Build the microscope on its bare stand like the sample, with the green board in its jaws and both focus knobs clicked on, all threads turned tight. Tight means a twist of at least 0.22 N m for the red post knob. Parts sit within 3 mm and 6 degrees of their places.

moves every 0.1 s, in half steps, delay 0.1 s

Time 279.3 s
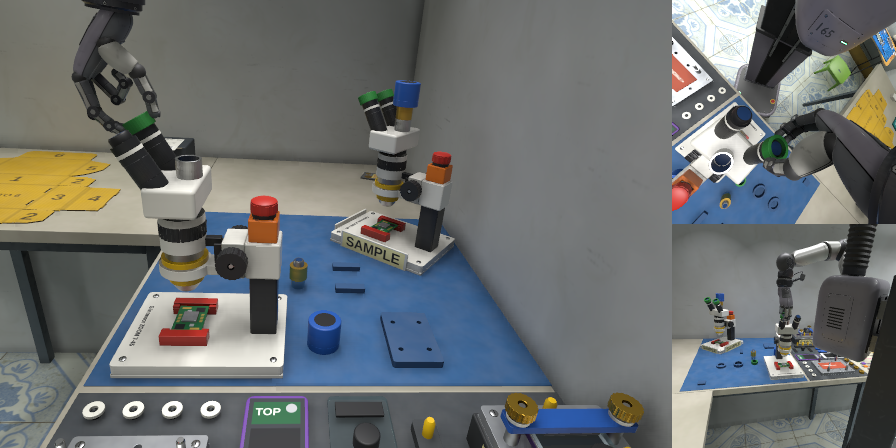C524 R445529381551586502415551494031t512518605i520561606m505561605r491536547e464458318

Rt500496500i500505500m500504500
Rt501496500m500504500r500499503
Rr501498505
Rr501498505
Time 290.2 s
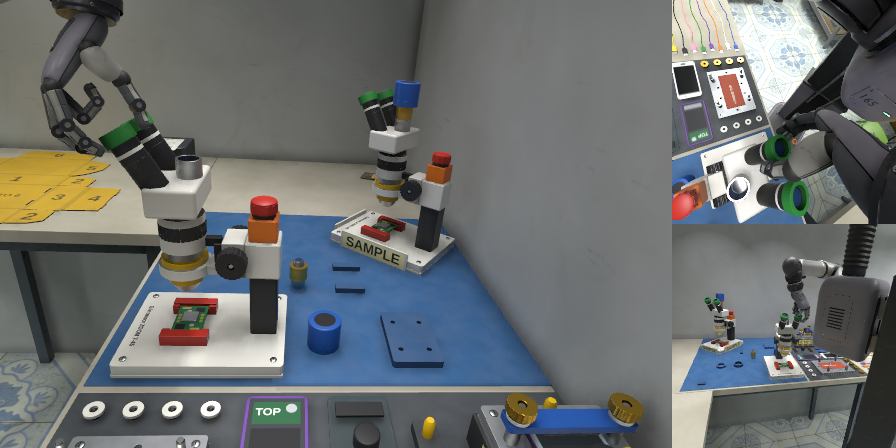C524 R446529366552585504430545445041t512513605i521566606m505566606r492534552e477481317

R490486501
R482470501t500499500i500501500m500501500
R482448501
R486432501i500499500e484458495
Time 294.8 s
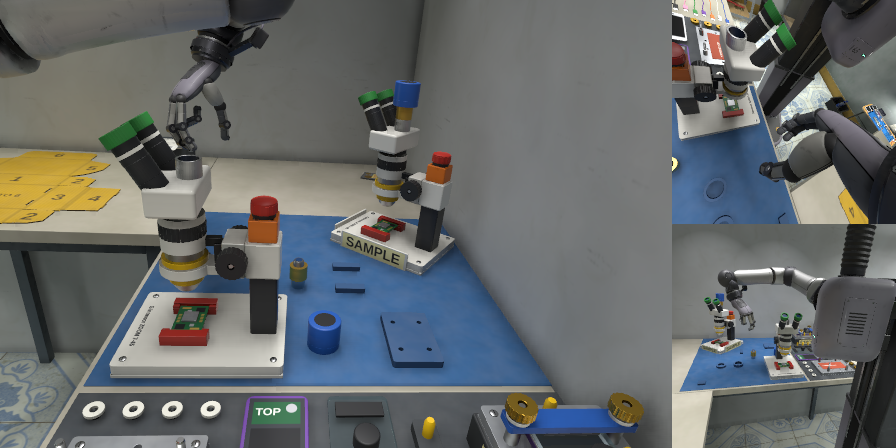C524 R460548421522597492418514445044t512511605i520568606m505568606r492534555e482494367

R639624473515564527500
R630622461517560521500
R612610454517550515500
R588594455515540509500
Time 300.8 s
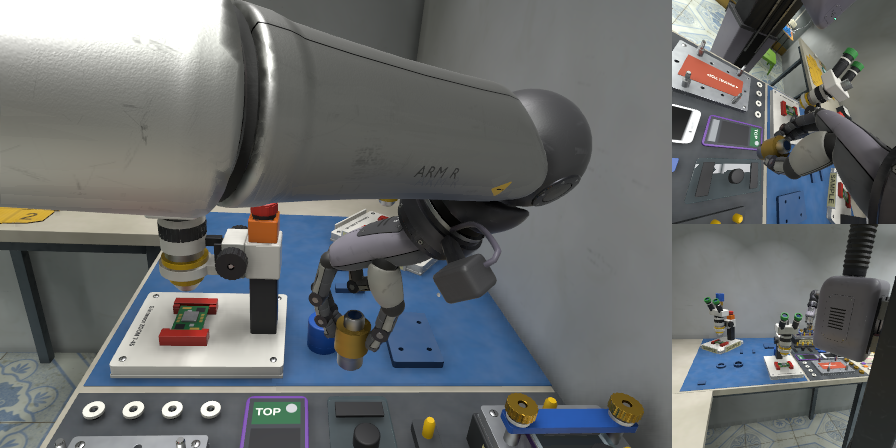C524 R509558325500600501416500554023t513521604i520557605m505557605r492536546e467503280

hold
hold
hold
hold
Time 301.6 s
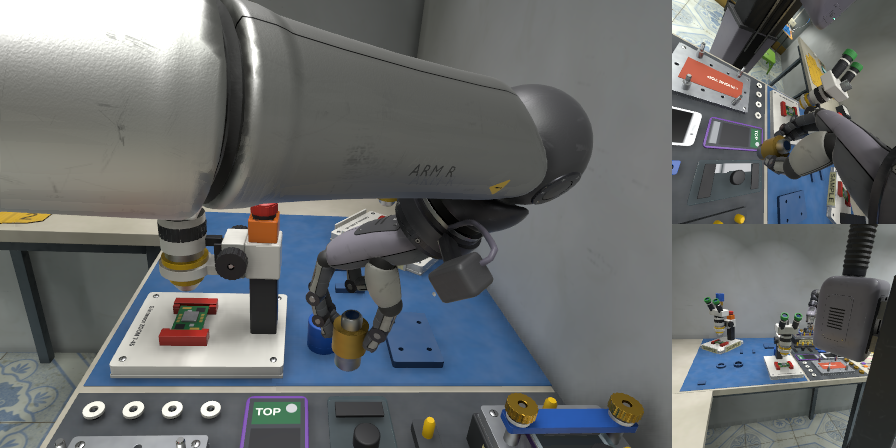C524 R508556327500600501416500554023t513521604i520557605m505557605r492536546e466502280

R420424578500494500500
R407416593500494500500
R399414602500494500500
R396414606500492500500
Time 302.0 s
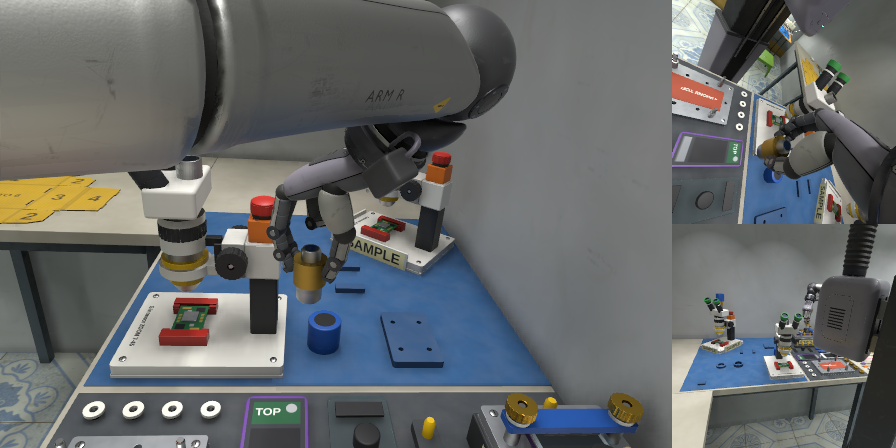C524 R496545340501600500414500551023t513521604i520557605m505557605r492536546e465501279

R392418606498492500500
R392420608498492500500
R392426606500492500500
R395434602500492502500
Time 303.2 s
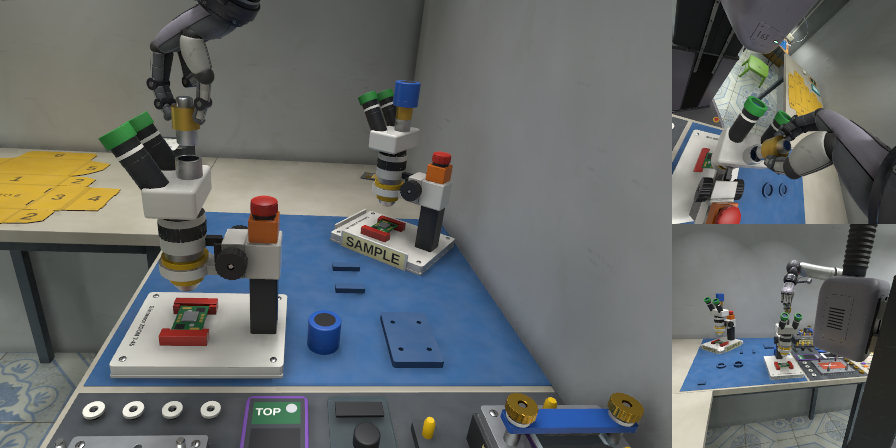C524 R461525374501600499410501544023t513521604i520557605m505557605r492536546e473488295

hold
hold
R498508502500498498500
R498516504
R498522504
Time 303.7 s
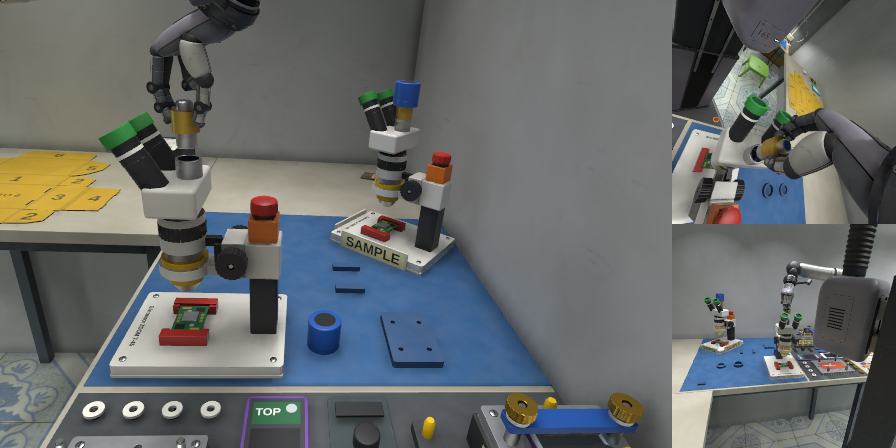C524 R461526375501600499410501544023t513521604i520557605m505557605r492536546e473488295

R498522504
R498518502
R498514500
R498508500
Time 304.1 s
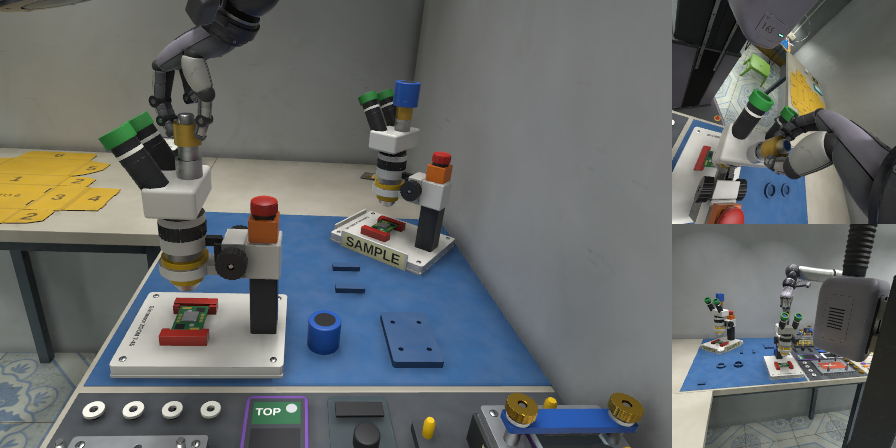C524 R462529375501600499410502543023t513521604i520557605m505557605r492536546e473489295

hold
hold
hold
R498508500502500498500
R498514500504500498500
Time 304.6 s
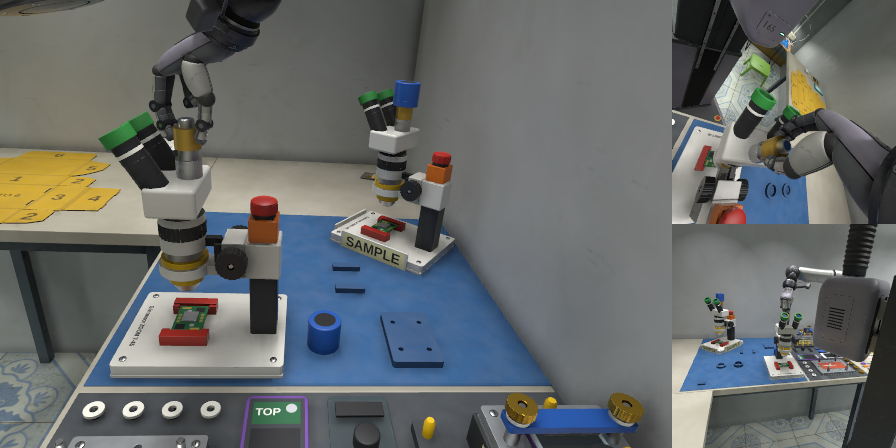C524 R462530375502600500410502543023t513521604i520557605m505557605r492536546e473489295

R498520500
R498518500t501511498i499495499m499494498
R498514500t500504499i500498499m500498499
Rt500499500i500501500m500501500
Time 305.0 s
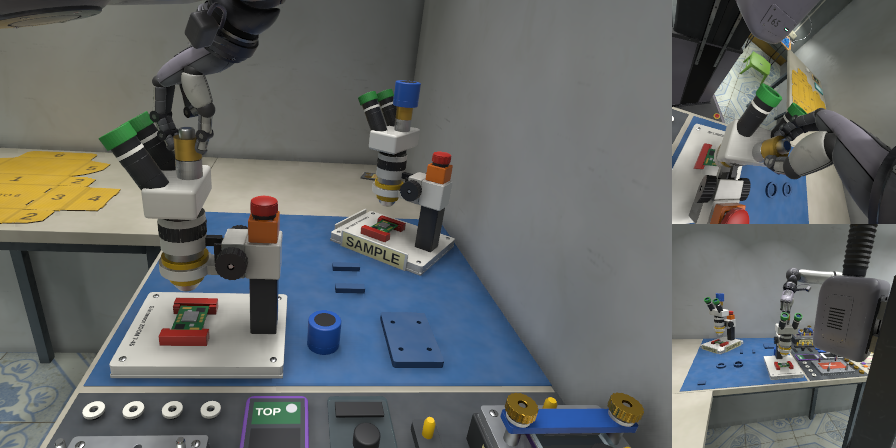C524 R462533375502600501410501543024t513521604i520558605m505557605r492536546e473490294

Rt500498500i500502500m501502500
Rt500497500i500504500m500504500
Rt500496500i500504500m500504500
hold
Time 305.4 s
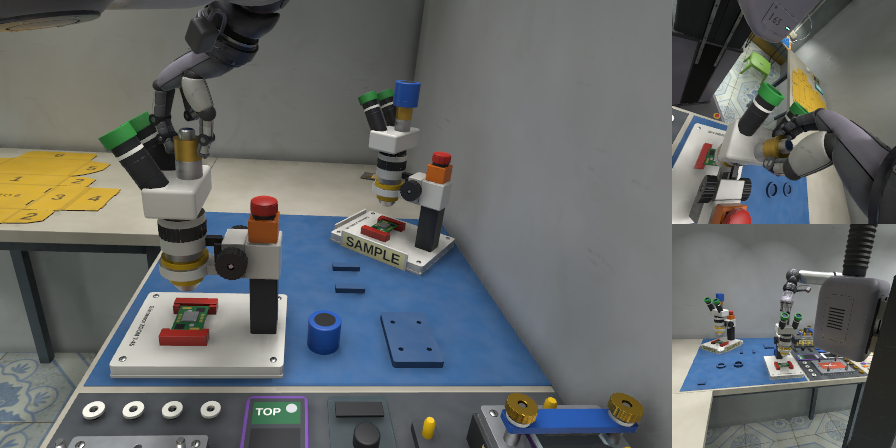C524 R462534375502600501410501543031t512518604i520561605m505561605r492536546e473490294

Rm500502500r500499504
R498496502t500496500i500503500m500504500r500498505
R498482502t500496500i500504500m500504500r500498506
R498464502r500499505
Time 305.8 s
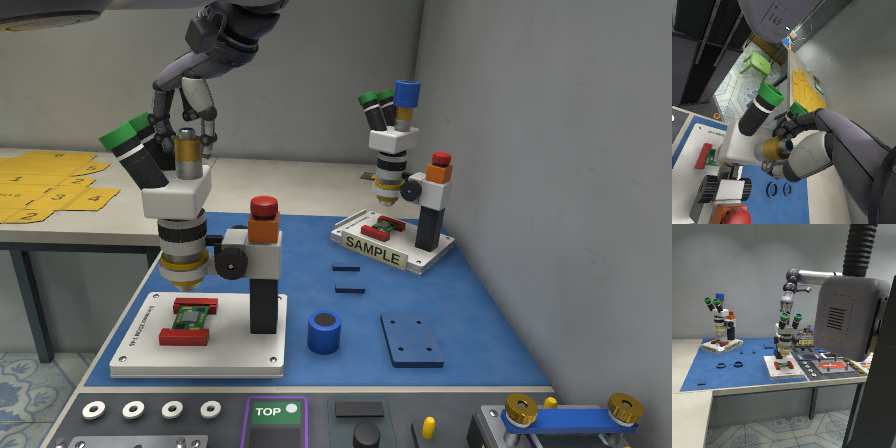C524 R462533375502600501410502543038t512514604i520564605m505565605r492534551e473490294

R500448504500502500500t500489500i500511500m500510500r500500504
R505444512500504500500
R522458531500510500500
R543482550500518502500i500503500m500503500r500500501
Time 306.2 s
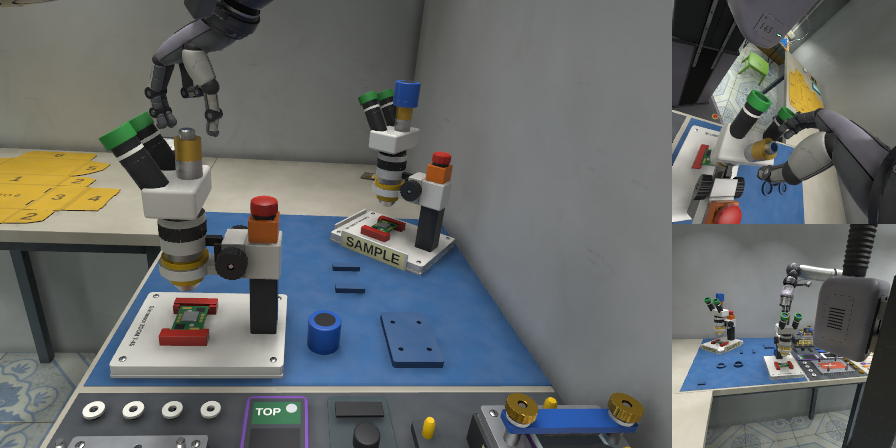C524 R463525376502600501411501545058t512504604i520575605m505574605r492534555e473487296

R576516564500530502500
R600546567500538502500e519510547
R617576548500542502500
R623600523500544500500
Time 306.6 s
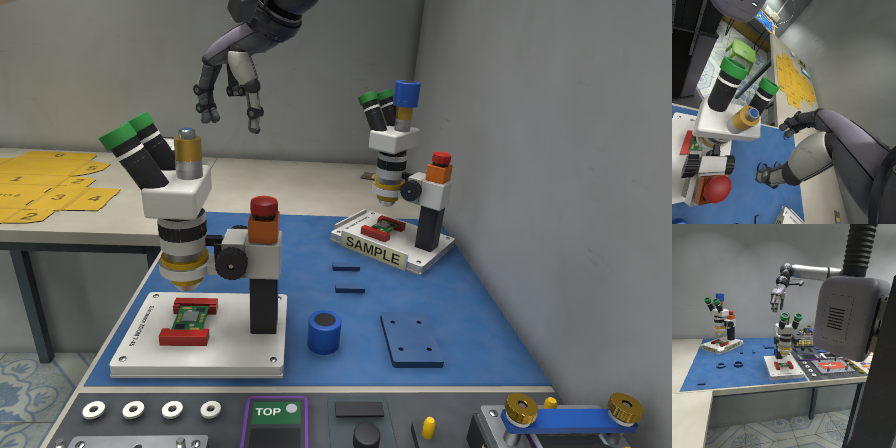C524 R477530386501600501421500561060t512503604i520576605m506575605r492534556e476487303

R618618494500542500500
R607630472500538500500
R588634457500532500500
R572636452500526500500
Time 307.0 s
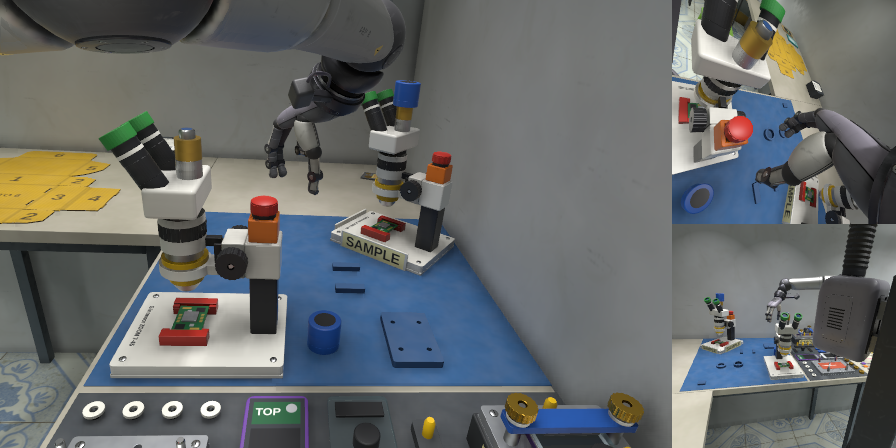C524 R495551383500600501436499577060t512503604i520576605m506575605r492534556e478494304

R554638453498520498500
R540638458498514498500
R526626467
R515608477
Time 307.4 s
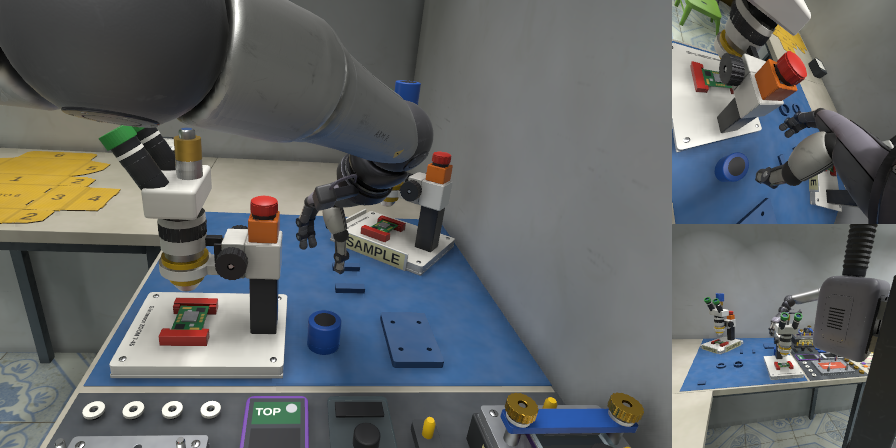C524 R503573376500600500443500582060t512503604i520576605m506575605r492534556e478502304

R507580488
R502556494e500532508
R498534498e500522504
R498520500
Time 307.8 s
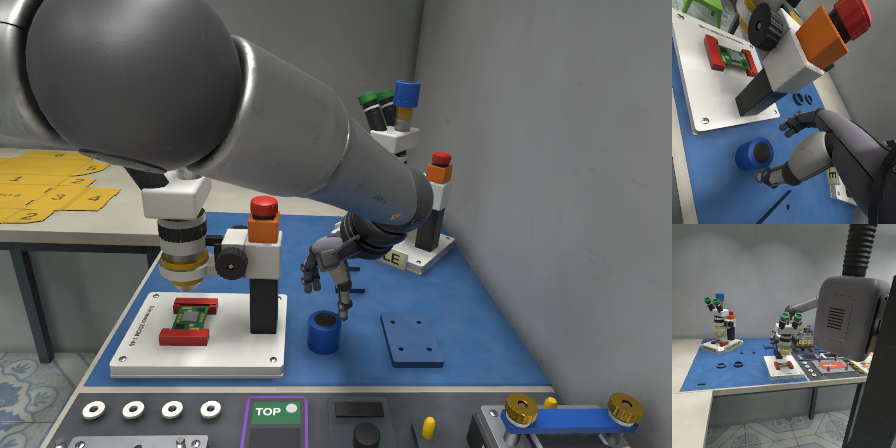C524 R504585374500600500444500583060t512503604i520576605m506575605r492534556e479507306

hold
hold
hold
hold
R498512500
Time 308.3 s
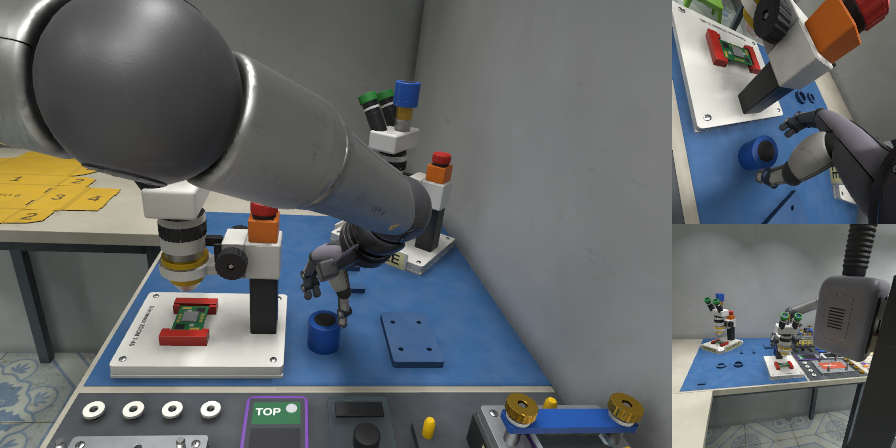C524 R504586374500600500444500583060t512503604i520576605m506575605r492534556e479508306

R498526500
R498538500500502500500
R498540502t500505500i500495500m500496500
R496532500t500513500i500487500m500488500
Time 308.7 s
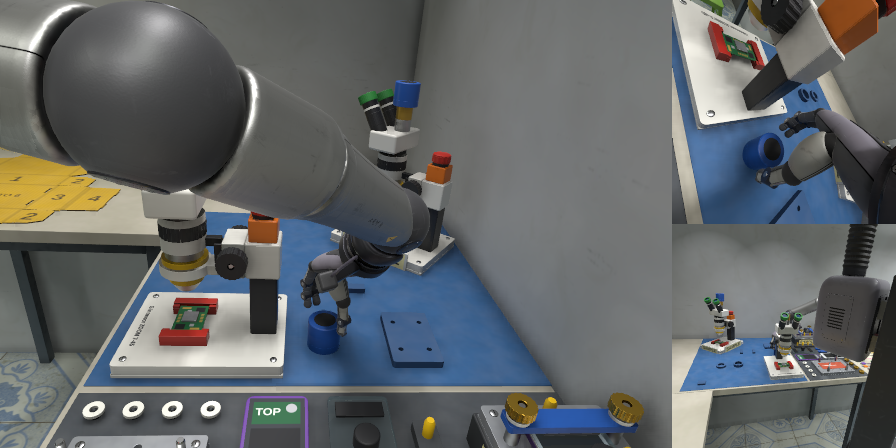C524 R504591374500600500444500583059t512504604i520575605m506575605r492534556e479510308

R498522500i500487500m500488500
R498512500t500502500i500499500m500499500
Rt501506499i499498500m500499499r500500499
Rt501512499i499495500m500497499r500500497
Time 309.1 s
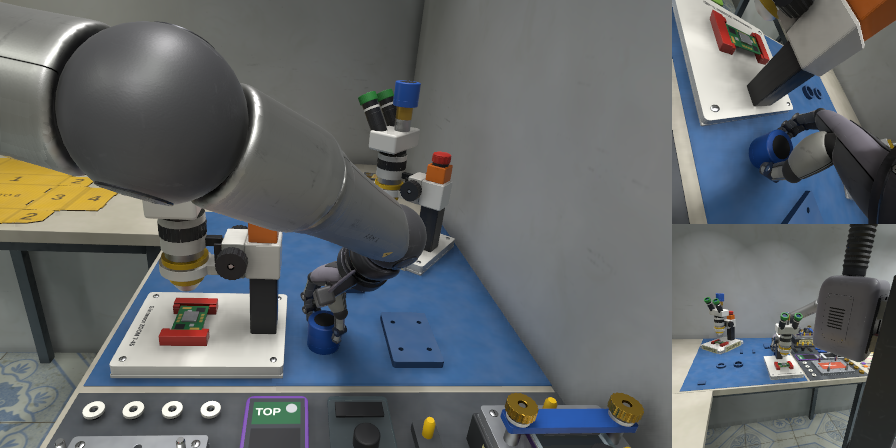C524 R504594374500600500444500583043t512511604i520567605m506568605r492534555e479512309

Rt501515497i499493499m500493498
Rt501514498i499493499
Rt501516497i499490498m500492498r500500498
Ri499490499r500500498
Rr500500498
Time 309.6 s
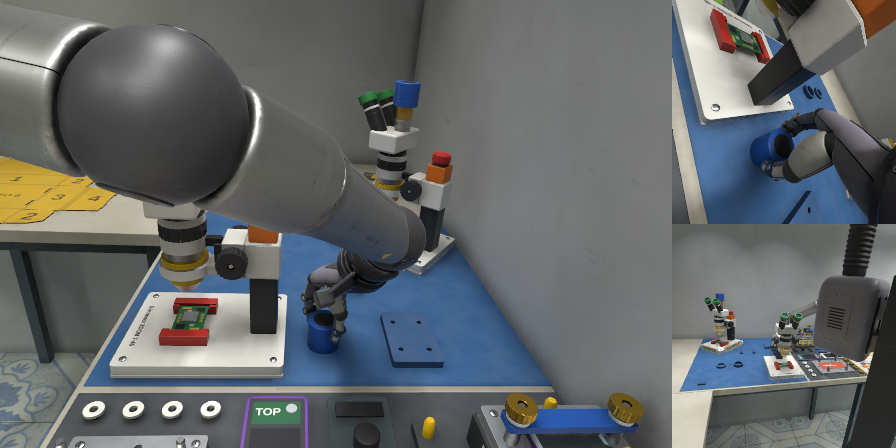C524 R504594375500600500444500583039t512514604i520566605m506566605r492534552e479512309

R498490500r500500498
R496476498
R491456484500498500500r500500498
R484438463500494500500
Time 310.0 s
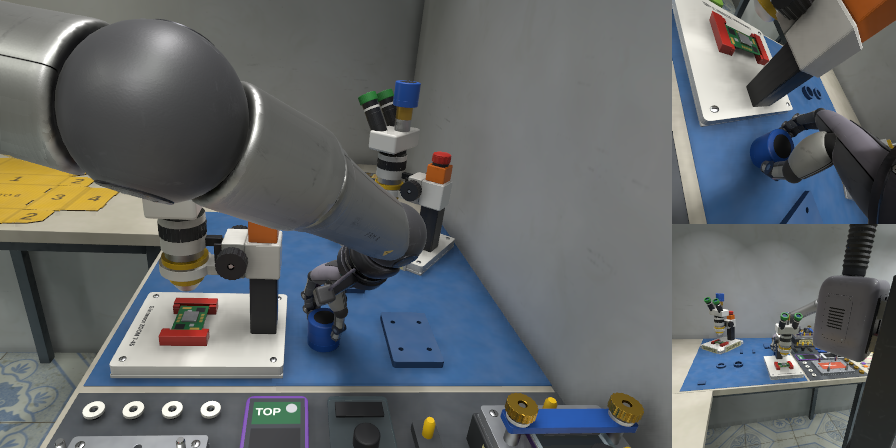C524 R504591374500600500444500583039t512514604i520565605m506566605r492534550e479510307

R477426441500490500500
R468418428500488500500r500501499
R464416424500486500500
R458416424500486500500
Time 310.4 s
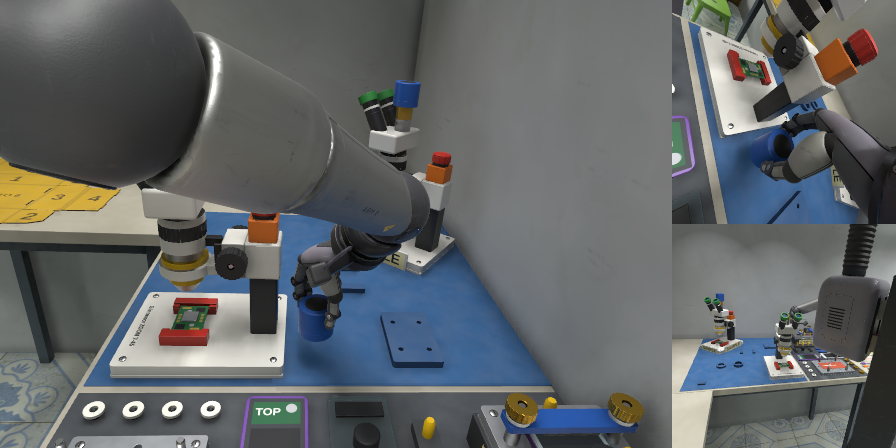C524 R500579363500600500439500579039t512514604i520565605m506566605r492535548e475505294

R452408426500484500500
R444396427500480500500m499493499r500501499
R434378433500476502500
R427364444500474502500
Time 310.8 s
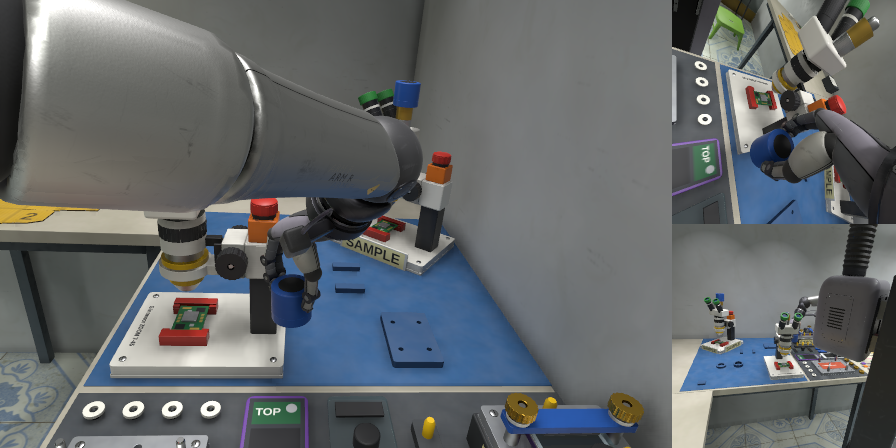C524 R492563352500600501431500573039t512514604i520565605m505565605r492536547e466503279

R420356466498472502500
R415352493498470500500
R413354525498468500500
R415360553498470500500
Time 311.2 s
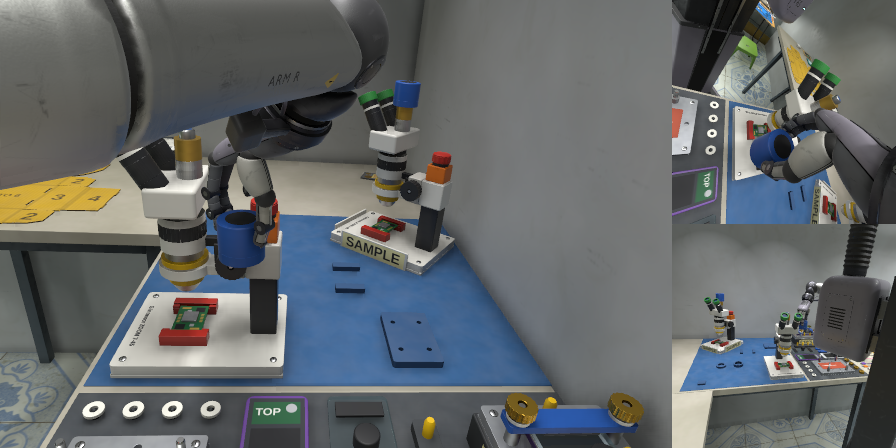C524 R479540349500600501421500561039t512514604i520565605m505565605r492536547e462504274

R420374578498472502500
R427390596500474502500e550436579
R437414602500478502500
R449438597500484502500
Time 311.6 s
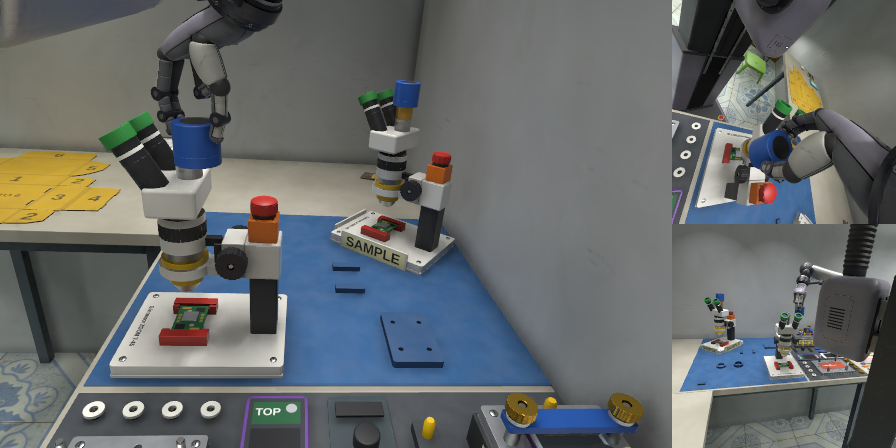C524 R467521362500600500412500548039t512514604i520565605m504565605r492536547e469494285

R462462580500490502500
R475480559
R484494539
R491502523502498500500
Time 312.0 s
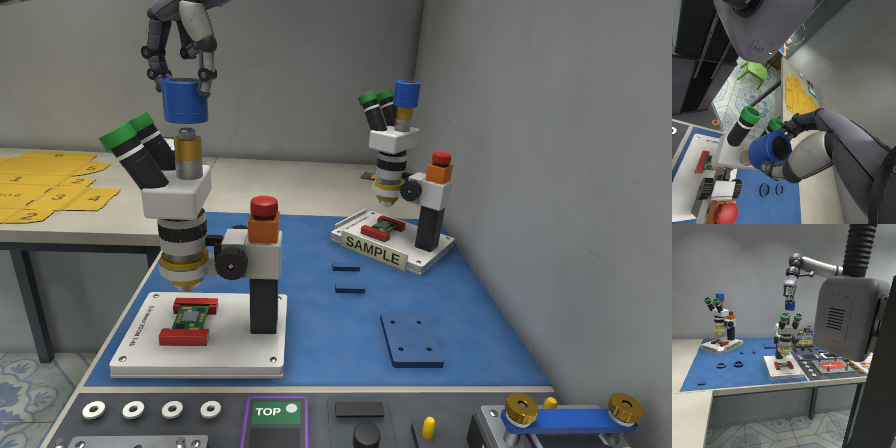C524 R462516374499600500410499544039t512514604i520565605m504565605r492536547e473487295

R495506510
hold
hold
hold
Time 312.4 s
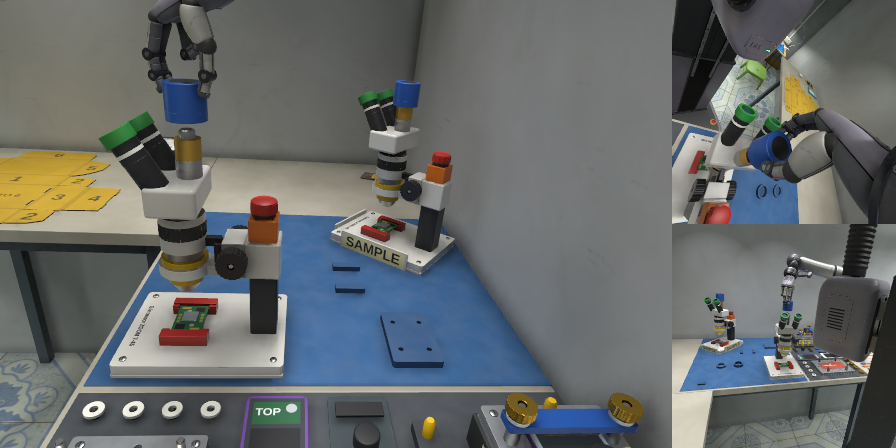C524 R462517375499600501410499544039t512514604i520565605m504565605r492536547e473487296

hold
R496504502502500500500
R496510500504500500500
R496516500
R498516500
R498514500
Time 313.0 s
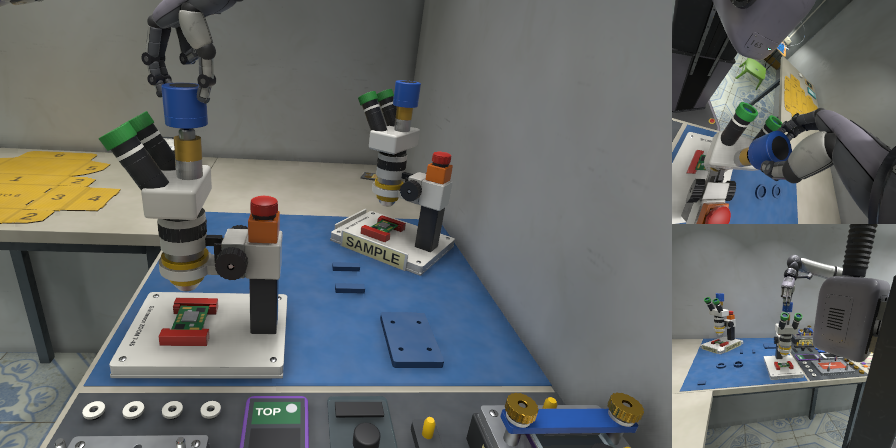C524 R461519375499600502410499543039t512514604i520565605m504565605r492536547e473488295

R498510502t500516497m501493498
R498506502
hold
hold
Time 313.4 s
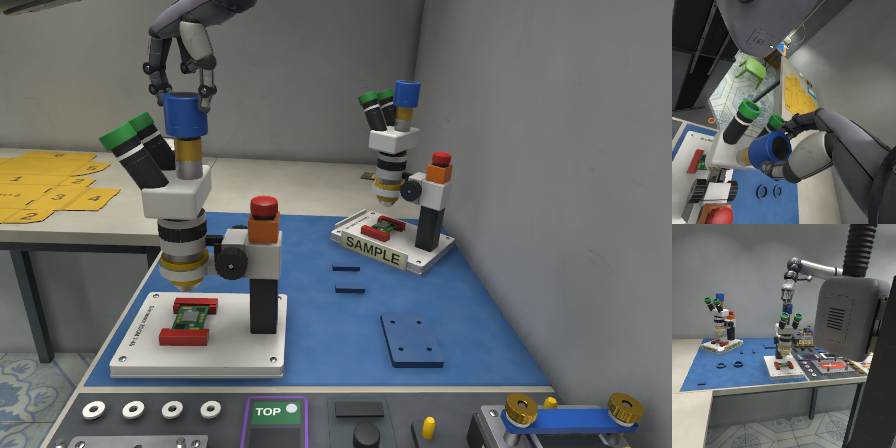C524 R462521375499600502410498544039t512514604i520565605m505565605r492536547e473489295

hold
R498506500
R498510498t501512498i499494499m500495499
R498512498t500504500i500498500m500498500
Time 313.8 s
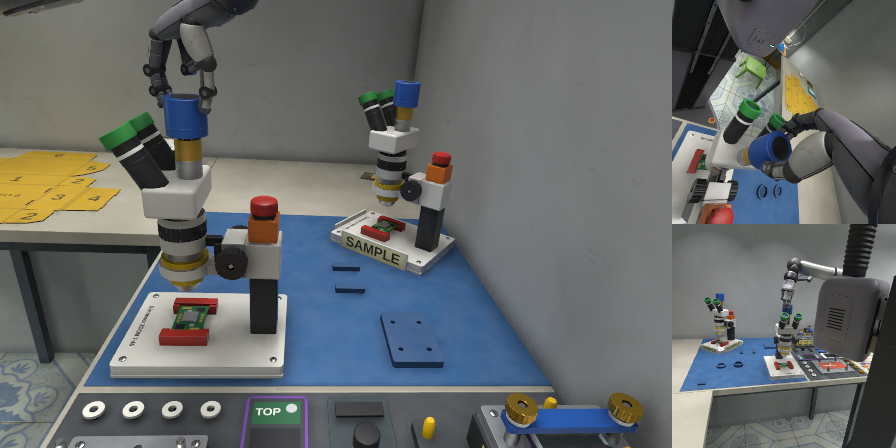C524 R462522375499600502410499543039t512514604i520565605m505566605r492536547e473489295

Rt500499500i500501500m500501500
Rt500498500i500502500m500502500
Rt500497500i500504500m500503500
Rt500496500i500504500m500504500
